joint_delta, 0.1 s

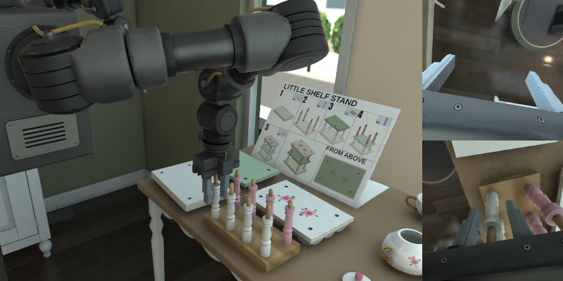R joints 101 27 -126 125 -59 -8 -88, 408 -213 87, -1 0 -100, 100 0 -1, 41. L joints 117 55 -110 128 -71 16 -105, 420 296 243, 0 -20 -98, -100 0 0, 110. Torso joints 740. Base. Camera -86 -838 567, 56 73 -38, 80 -60 1

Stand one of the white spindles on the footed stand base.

R494499498496504494496460 L499500500500501499499500 B500500500
